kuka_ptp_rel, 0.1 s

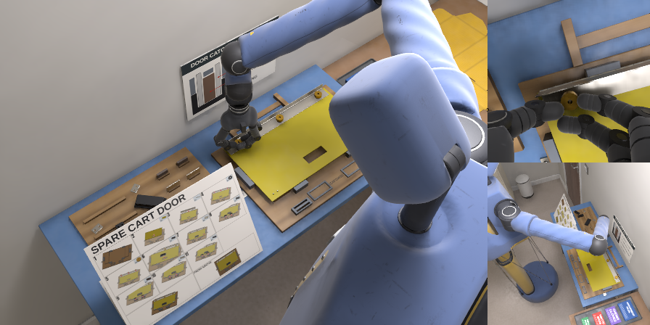R joints 84 56 -116 103 -61 -10 -101, 666 -411 35, 0 0 -100, -56 -83 0, 4, tips 0 -18 160, 15 20 161, -15 -4 154. Torso joints 910. Base. Camera 17 407 1402, 36 -46 -81, -79 -62 1

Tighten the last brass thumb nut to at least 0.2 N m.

GRIP(6.4)
SET_thumb({thumb_x 0.0, thumb_y -1.2, thumb_z 0.1})
SET_middle({middle_x 0.0, middle_y 1.0, middle_z 0.0})
